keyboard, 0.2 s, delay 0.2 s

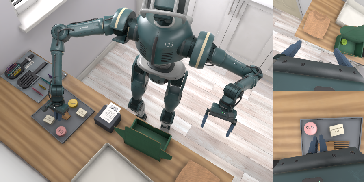R -449 1290 595, -17 93 -32, -89 -1 45, 9. L 375 1099 450, -22 83 -50, -92 -1 39, 110. Base. Camera 1380, 0 86 52, 100 0 0

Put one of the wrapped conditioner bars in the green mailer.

R> a27 f4 w9 i1 l1 z53
